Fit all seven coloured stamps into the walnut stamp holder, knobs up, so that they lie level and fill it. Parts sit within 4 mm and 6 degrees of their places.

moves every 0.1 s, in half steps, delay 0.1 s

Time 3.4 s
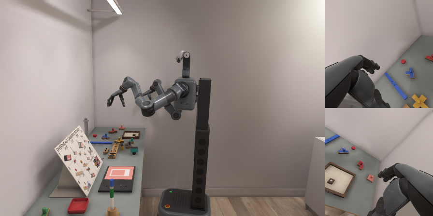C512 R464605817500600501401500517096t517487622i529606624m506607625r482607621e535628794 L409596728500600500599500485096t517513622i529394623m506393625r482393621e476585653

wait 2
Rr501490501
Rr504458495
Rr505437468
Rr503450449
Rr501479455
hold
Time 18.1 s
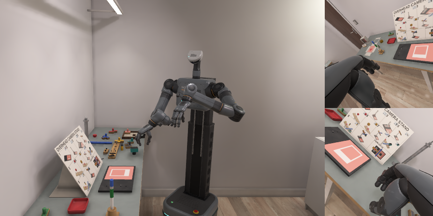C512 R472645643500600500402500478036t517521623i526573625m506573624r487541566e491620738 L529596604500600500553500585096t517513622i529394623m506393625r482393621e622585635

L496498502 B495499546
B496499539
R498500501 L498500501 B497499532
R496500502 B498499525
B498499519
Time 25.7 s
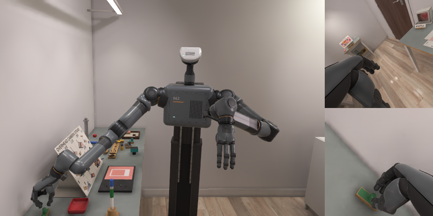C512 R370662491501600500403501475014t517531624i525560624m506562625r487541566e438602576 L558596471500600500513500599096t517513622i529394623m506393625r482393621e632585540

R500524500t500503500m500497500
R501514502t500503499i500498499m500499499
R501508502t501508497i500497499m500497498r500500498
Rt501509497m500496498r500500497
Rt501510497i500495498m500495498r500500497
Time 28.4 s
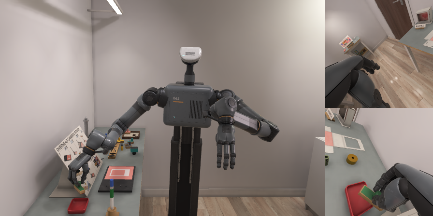C512 R404646516499600499429499429007t517535623i524558625m506558624r486543557e433609624 L558596471500600500514500599096t517513622i529394623m506393625r482393621e632585540

R575480558502470499500
R562484546501474497500
R549488536499478498500t501511497
R534492525499486498500t501512496i500494498m500494497
R519496514501492497500t501509498i500496499m500496499
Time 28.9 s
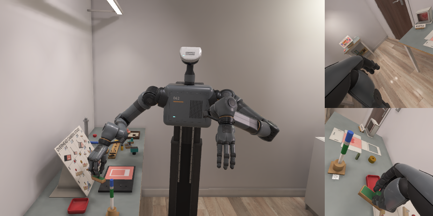C512 R423642530499600500450499413007t517534623i525558624m506558624r486543557e435604642 L558596472500600500514500599096t517513622i529394623m506393625r482393621e632585540

R509498505t501508498
hold
R500500500m500495498
Rt501507498m500496498
Rt500506498i500496499
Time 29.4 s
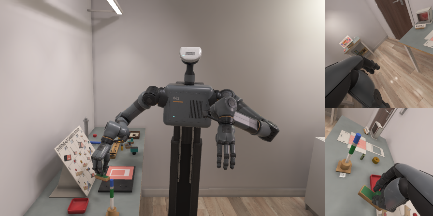C512 R426641532500600500453500412007t517535623i525558625m506559625r486543557e435603644 L558596471500600500513500599096t517513622i529394623m506393625r482393621e632585540

B494500498
Ri500497499m500497499 B485500494
Rr500500501 B473500489
R501496508498500501500t501507498i500497499 B463501485
Rm500496498 B454501482
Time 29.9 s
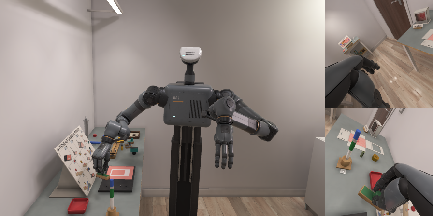C512 R425642539500600501452501412008t516534623i525558625m506559625r486543557e437603651 L557597476500600501515499599096t517513622i529394623m506393625r482393621e632585545

B447501481
Rr500500499 B441501480
R501498502i500496499 L501500502 B437501477
B434502475
R500498504 B434502475
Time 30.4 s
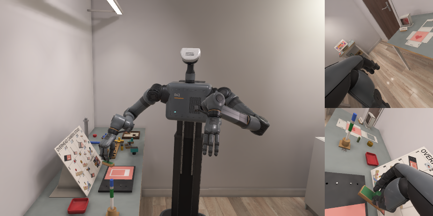C512 R424641578500600500445500416007t517534623i525558625m506558625r486543557e445603688 L551596505500600501522500597096t517513622i529394623m506393625r482393621e631585567

B435501476
B438501480
L502502495 B443501480
B451501481
R500502496 L500502496 B459501484
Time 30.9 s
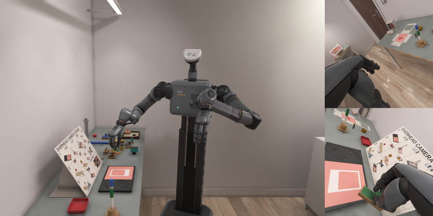C512 R427641623500600500438500422007t517534623i524558625m506558624r486543557e457603731 L547595539500600500531500595096t517513622i529394623m506393625r482393621e632585593

B468501489
B478500493
B490500498
R500500494 B498500497
B501500490
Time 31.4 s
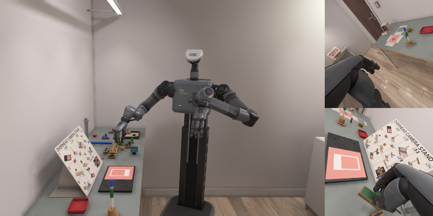C512 R430641643500600499435500424007t517534623i524558625m506558624r486543557e464603749 L547595555500600500535500594096t517513622i529394623m506393625r482393621e633585604

B501500479
L497498503 B500500468
R499498507 B500500460
B500500453
L497500499 B500500446
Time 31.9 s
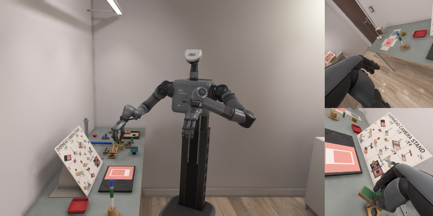C512 R425641653500600500429500430007t517534623i524558625m506558624r486543557e468603756 L534596556500600500542500591096t517513622i529394623m506393625r482393621e624585599

R499502498 B500500439
B500500434
R500500504 B500500429
B500500424
B500500420
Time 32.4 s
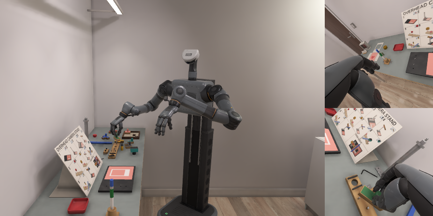C512 R417641686500600500415500448007t517534623i524558625m506558624r486543557e482603777 L500596566500600500562500579096t517513622i529394623m506393625r482393621e598585587

L500500500 B500500418
B500500417
B500500416
B500500418
B500500421
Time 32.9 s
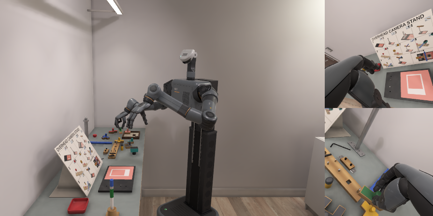C512 R418641731500600500403500476007t517534623i524558625m506558624r486543557e508603798 L461596591500600500583500556096t517513622i529394623m506393625r482393621e561585582

B500500424
B500500428
B500500433
B500500440
B500500447
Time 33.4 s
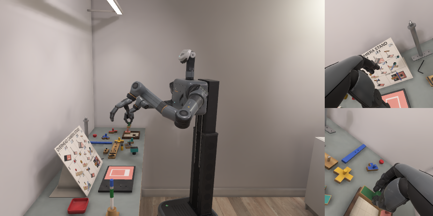C512 R431641770500600500400500504007t517534623i524558625m506558624r486543557e536603809 L433596624500600500595500531096t517513622i529394623m506393625r482393621e527585587

B500500454
L501500497 B500500462
R498500496 B500500471
L501500497 B500500480
B500500489
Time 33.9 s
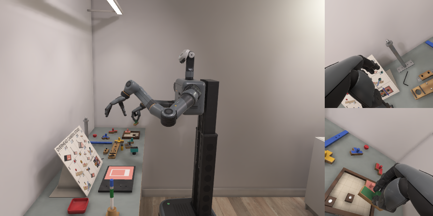C512 R443641791500600500402500520007t517534623i524558625m506558624r486543557e553603812 L422596646500600500599500515096t517513622i529394623m506393625r482393621e508585595

R499498498 L503500497
L501500497
hold
L500500500
hold
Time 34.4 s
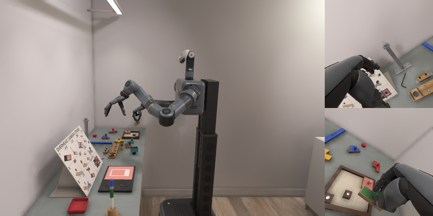C512 R445641793500600500402500522007t517534623i524558625m506558624r486543557e555603812 L421596649500600500599500513096t517513622i529394623m506393625r482393621e506585596

hold
R500504496500496500500
R503512490500490500500
R505520485500484500500
R503526481500480500500
R503530481500478500500
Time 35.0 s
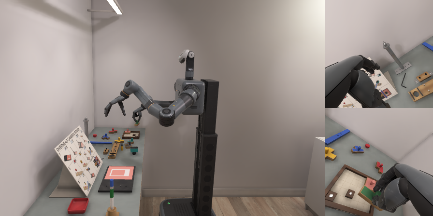C512 R445643791500600500401500515007t517534623i524558625m506558624r486543557e556603813 L421596649500600500599500513096t517513622i529394623m506393625r482393621e507585595

R504532483500478500500
R504528488498480501500
R503524492498484501500
R501514497501490502500
R499508498500494500500
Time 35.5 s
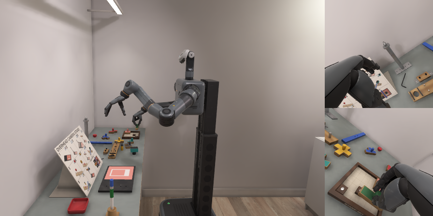C512 R446651787500600500400500496007t517534623i524558625m506558624r486543557e556601814 L421596649500600500599500513096t517513622i529394623m506393625r482393621e507585595

R500504500
hold
hold
R501506497501498502500
R503514497502498504500
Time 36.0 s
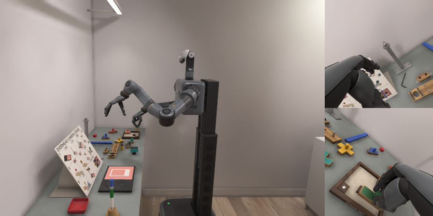C512 R446653787500600500400500494007t517534623i524558625m506558624r486543557e556601814 L421596649500600500599500513096t517513622i529394623m506393625r482393621e507585596

R501526497
R501532497501500502500
R499530498
R500526500
R500520500
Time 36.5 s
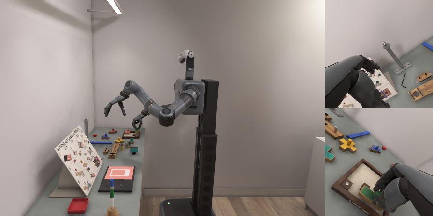C512 R446660786498600501400498493007t517534623i524558625m506558624r486543557e557603812 L421596649500600500599500513096t517513622i529394623m506393625r482393621e507585596

R502518499
R502516499
R500516500
R500514500
R500512500
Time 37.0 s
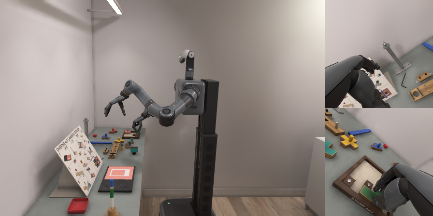C512 R446665786498600501400498493007t517534623i524558625m506558624r486543557e557605810 L421596649500600500599500513096t517513622i529394623m506393625r482393621e507585596

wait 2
Rt502509497i500495498
Rt502510497m500495498
Rt501508498m500496499
Rt500503500i500499500m500499500
Rt500499500i500501500m500501500
Rt500499500i500502500m500502500
Rt500498500i500502500m500502500
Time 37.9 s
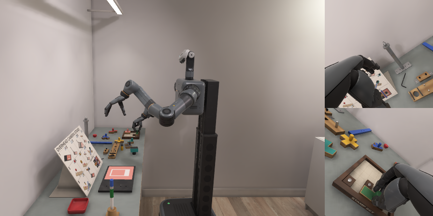C512 R446665786498600501400498493009t517533624i525559625m506559624r486543557e557606810 L421596649500600500599500513096t517513622i529394623m506393625r482393621e507585596

Rt500498500i500503500m500502500
R500498500t500494500i501507500m500506500r500499502
R500488500t500489500i501512500m500511500r500499505
R500478500t500491500i501511500m500511500r500499505
R500466496500504500500r500499506
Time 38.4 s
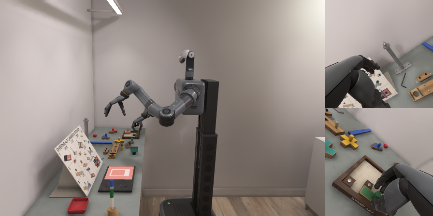C512 R446664786498600501400498493028t517524624i526569625m506568624r487541560e557605810 L421596649500600500599500513096t517513622i529394623m506393625r482393621e507585596

R498454484500508500500i500502500r500499505
R495460461499514498500r500499504
R493472434499520498500
R490484411501526497500
R488488397501530497500e452560440
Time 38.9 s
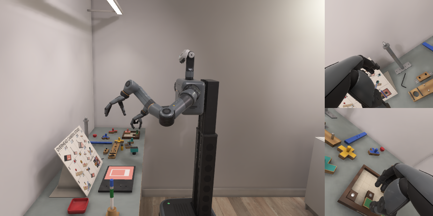C512 R445655776499600500400499506035t517521624i526573625m506573624r487540566e555609807 L421596649500600500599500513096t517513622i529394623m506393625r482393621e507585596

R486492391499532498500e446558431
R485496389499532498500e442554422
R487498393500532500500e444544419
R491500402500528500500
R493506419500524500500
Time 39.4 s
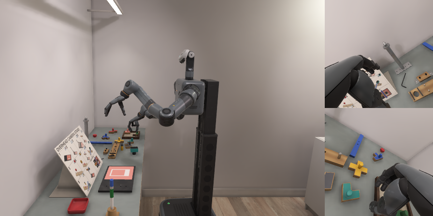C512 R441654747500600500407500536036t517521624i526573625m506573624r487540566e541624787 L421596649500600500599500513096t517513622i529394623m506393625r482393621e507585596

R494510438500518500500
R496512463500512500500
R498512484500506500500
R500508496
hold
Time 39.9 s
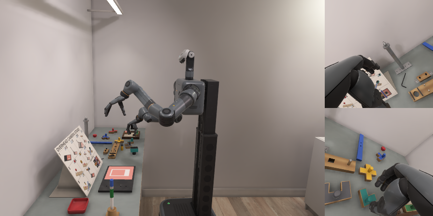C512 R440657736500600501412500547036t517521624i526573625m506573624r487540566e534628775 L421596649500600500599500513096t517513622i529394623m506393625r482393621e507585595

hold
hold
R500512500t500506500i500495500m500495500
R501526502t500511500i499489500m500489500
R502540504t500512500i499488500m500488500
R501544502t500506500i499494500m500495500
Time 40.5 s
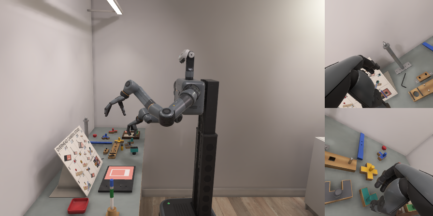C512 R440659736500600500412500547025t517526624i525568625m506568625r487540566e535628775 L421596649500600500599500513096t517513622i529394623m506393625r482393621e507585596

R502538499t501508498i500496499m500496499r500500499
R502526499t500501500i500498500m500498500r500500501
R500516500t500501500m500499500
Rt501513496i499493498m500494498r500500499
Rt503525489i499488495m500489494r500500497
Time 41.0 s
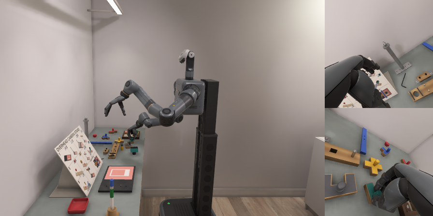C512 R440668736500600501412500547011t517533623i525560625m506561625r487540567e536628775 L421596649500600500599500513096t517513622i529394623m506393625r482393621e507585596

Rt503525489i499488495m500488494
Rt503522491i499488496r500500497
Rr500500497
Rt502520492m500489495r500500497
Rt502519493i499489496m500490496r500500497
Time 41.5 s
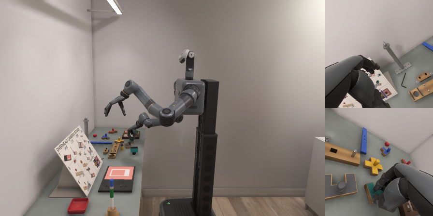C512 R440668736500600500412500547005t517537622i525559624m506560624r487540562e536628775 L421596649500600500599500513096t517513622i529394623m506393625r482393621e507585596

Rt502517493i499490496r500500497
Rt502516494i499491496m500491496
Rt502515495i499492497r500501498
Rt502514495m500492497
R500498500r500501499
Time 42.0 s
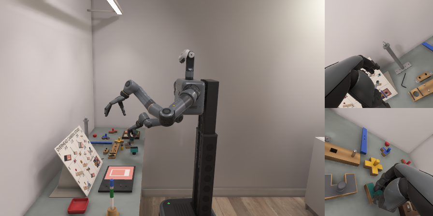C512 R440668736500600500412500547006t517536623i525558624m506560624r487541558e536628775 L421596649500600500599500513096t517513622i529394623m506393625r482393621e507585596

R500488500497498499500r500501499
R500476500497496499500r500501499e496498510
R501476502500486500500
R501482502500476500500
R500482504500470500500
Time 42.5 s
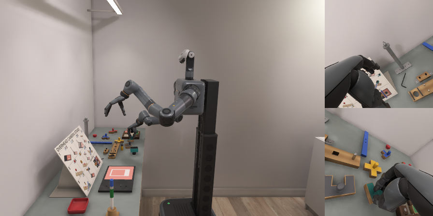C512 R440664736500600500409500540006t517536623i525559624m506560624r487542557e536628777 L421596649500600500599500513096t517513622i529394623m506393625r482393621e507585596

R499480509500466500500
R501482513500462500500
R502484514500462500500
R500486515498462501500
R500486517498462501500
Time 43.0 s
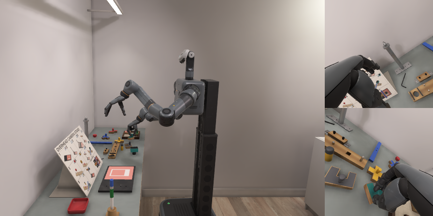C512 R440659739500600500400500508006t517536623i525559624m506560624r487542557e537624788 L421596649500600500599500513096t517513622i529394623m506393625r482393621e507585596

R499488520500462500500
R499490520500462500500e493464557
R499490520498464501500
R499492520498464501500
R500492522500462500500
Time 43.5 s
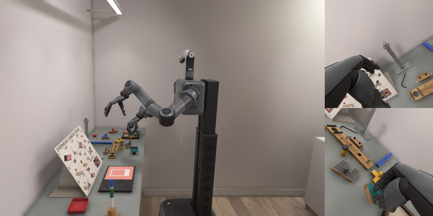C512 R440657744500600500404500472006t517536623i525559624m506560624r487542557e536615802 L421596649500600500599500513096t517513622i529394623m506393625r482393621e507585595

R500492522500462500500
R498492522500462500500
R500494522500462500500
R500494522498464501500
R499494520498464501500
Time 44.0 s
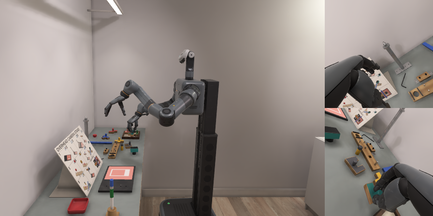C512 R440655749500600500420500440006t517536623i525559624m506560624r487542557e532603815 L421596649500600500599500513096t517513622i529394623m506393625r482393621e507585595

R499494520500462500500
R500494522500462500500
R500494522499462498500
R500494522499462498500
R499494520500462500500
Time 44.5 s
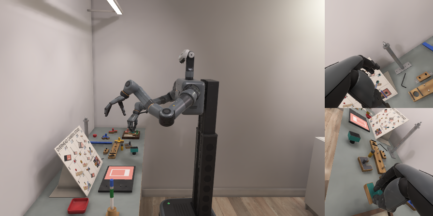C512 R440653755500600500446500416006t517536623i525559624m506560624r487542557e526589822 L421596649500600500599500513096t517513622i529394623m506393625r482393621e507585595

R499496520500462500500
R499496520500462500500
R499494520500462500500
R500496522500462500500
R502498521500462500500m500491495r500501500
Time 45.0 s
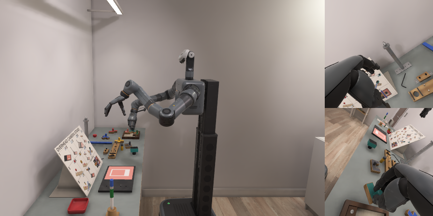C512 R440652760500600500479500402006t517536623i525559624m506560624r487542557e520585823 L421596649500600500599500513096t517513622i529394623m506393625r482393621e507585595

R501498519500462500500
R499496520500462500500
R499496520500462500500
R500498522500462500500
R500498522502462499500t502516495i499491497m500491496
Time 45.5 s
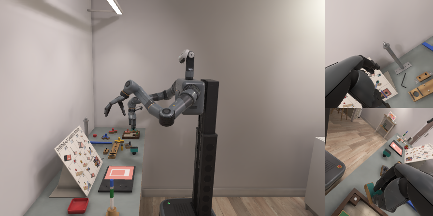C512 R440651766500600500515500401006t517536623i525558624m506559624r486543557e514586821 L421596649500600500599500513096t517513622i529394623m506393625r482393621e507585596

R499498520502462499500
R499500520500462500500
R499500520500462500500
R501502519500464500500t502514495i499492497m500492496
R500504517502468499500
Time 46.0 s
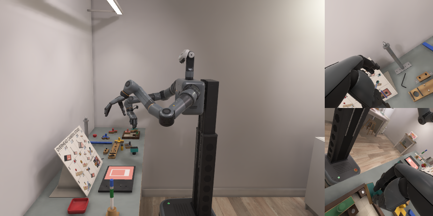C512 R440651772500600500549500413006t517536623i525558624m506559624r486543557e507586817 L421596649500600500599500513096t517513622i529394623m506393625r482393621e507585596

R501506513502472499500t502513496m500492497
R499506509500478500500t501512496i499493498
R500506504500486500500m500493497
R501504502500492500500
Rt501511496
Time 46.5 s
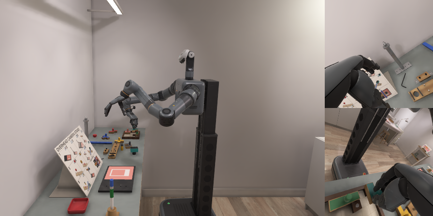C512 R440653774500600500566500425006t517536623i525558625m506559624r486543557e503587815 L421596649500600500599500513096t517513622i529394623m506393625r482393621e507585596

Ri500494497
Rt501510496m500494497
Rt501511496
R500502500502500499500t502515495i499492498m500492497
R501508502t502518494i499491497m500491496
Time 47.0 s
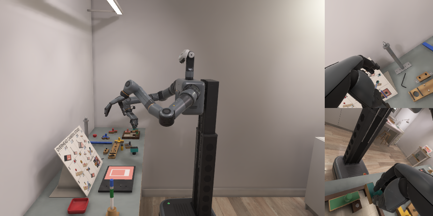C512 R440653775500600500566500425007t517535623i525558624m506559624r486543557e502587814 L421596649500600500599500513096t517513622i529394623m506393625r482393621e507585596

R501516502503500501500t502519493i499490497m500490496
R503526501503502501500t502518493
R502532499502502499500t502516494i499491497m500491496
R500532500t502515495i499492497
R500526500t502514495m500492496
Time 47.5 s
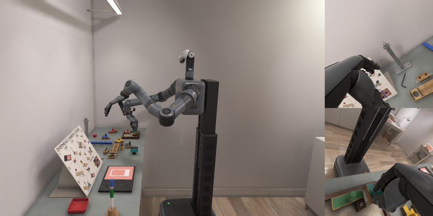C512 R440659775501600502566501425006t517536623i524558624m506559624r486543557e502589813 L421596649500600500599500513096t517513622i529394623m506393625r482393621e507585596

R500520500t502513495i500493497
R502518499t502512496m500493497
R500516500
R500516500t502514495
R500514500t502515495m500492496
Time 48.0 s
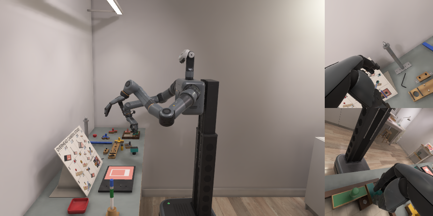C512 R440665775500600502566501425006t517535623i524558624m506559624r486543557e502592811 L421596649500600500599500513096t517513622i529394623m506393625r482393621e507585596

R500512500t502516495i499492497
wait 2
R500504500
hold
Rt501512496i500494498m500494497
Rt500504499i500498499m500498499
Rt500499500i500501500m500501500
Rt500499500i500501500m500501500
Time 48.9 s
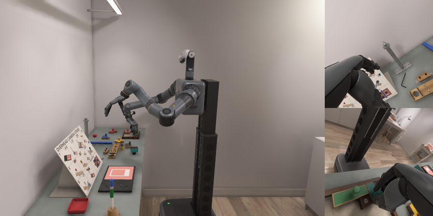C512 R440666775500600502566501425007t517535623i525558624m506559624r486543557e501593810 L421596649500600500599500513096t517513622i529394623m506393625r482393621e507585596

Rt500498500i500502500m500502500
R500500500t500498500i500502500m500502500
R500496500t500494500i501506500m500506500r500499501
R500488500t500489500i501512500m500511500r500499505
R502480499t500490500r500497507
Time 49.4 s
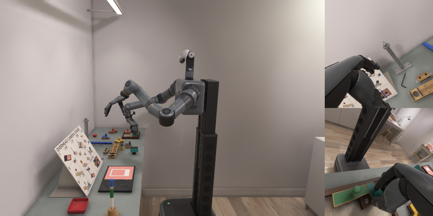C512 R440667775500600502566501425015t517531623i525562624m506563624r486543557e501593810 L421596649500600500599500513096t517513622i529394623m506393625r482393621e507585596

R500468496t500493500r500498507
R500458485500502500500m500502501
R498460464500506500500i500501501r500500503
R499470440498508501500
R497480417497510499500
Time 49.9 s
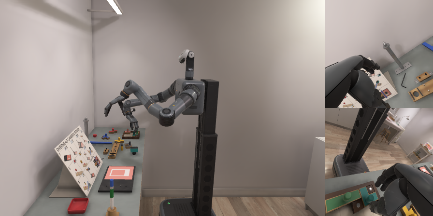C512 R440658771500600502564502423035t517521623i526573624m506573625r487540566e502590812 L421596649500600500599500513096t517513622i529394623m506393625r482393621e507585596

R497486402497512499500e481512480
R497490398498512501500
R498492393498512501500
R498496395500512500500
R498496393500512500500
